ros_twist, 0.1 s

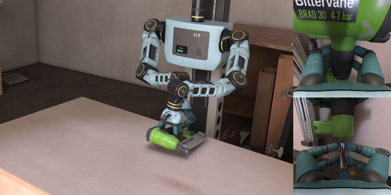R 484 160 589, 31 26 -91, 5 -96 -26, 13, tips 18 -14 108, 19 15 108, -19 13 109, -19 -12 109. L 600 155 586, 10 -10 -99, 2 -99 10, 0, tips 19 9 124, 19 -7 126, -19 -10 125, -19 8 125. Camera 2015 885 1324, -81 -48 -33, -52 85 4

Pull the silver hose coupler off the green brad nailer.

right_twist: {linear: {x: 0.000, y: 0.001, z: 0.000}, angular: {x: 0.00, y: 0.00, z: 0.00}}
right_gripper: {position: 0.000}
right_thumb: {thumb_x: 0.000, thumb_y: 0.000, thumb_z: 0.000}
right_index: {index_x: 0.000, index_y: 0.000, index_z: 0.000}
right_middle: {middle_x: 0.000, middle_y: 0.000, middle_z: 0.000}
right_ring: {ring_x: 0.000, ring_y: 0.000, ring_z: 0.000}
left_twist: {linear: {x: 0.000, y: 0.001, z: 0.000}, angular: {x: 0.00, y: 0.00, z: 0.00}}
left_gripper: {position: 0.000}
left_thumb: {thumb_x: 0.000, thumb_y: 0.000, thumb_z: 0.000}
left_index: {index_x: 0.000, index_y: 0.000, index_z: 0.000}
left_middle: {middle_x: 0.000, middle_y: 0.000, middle_z: 0.000}
left_ring: {ring_x: 0.000, ring_y: 0.000, ring_z: 0.000}
